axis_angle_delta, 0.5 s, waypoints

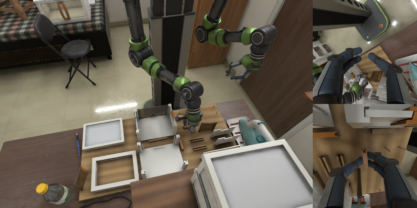R 439 -33 66, -12 0 -99, -99 -5 12, 2, tips 0 -10 143, 12 9 146, -12 9 146. L 271 236 217, -29 -41 -87, 65 58 -49, 14, tips 0 16 146, 12 -15 146, -12 -15 146. Base. Camera 830 -273 842, -59 11 -80, 20 98 -1

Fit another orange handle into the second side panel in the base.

right position: -0.1 -2.5 10.2; rotation: 0.07 0.05 -1.00 8.4; gripper: 0.0; thumb: 0.0 3.0 -1.9; index: 0.0 -2.6 -1.5; middle: 0.0 -2.7 -1.5
left position: 0.0 0.0 0.0; gripper: 1.5; thumb: 0.0 0.0 0.0; index: 0.0 0.0 0.0; middle: 0.0 0.0 0.0
base: 0.0 0.0 0.0
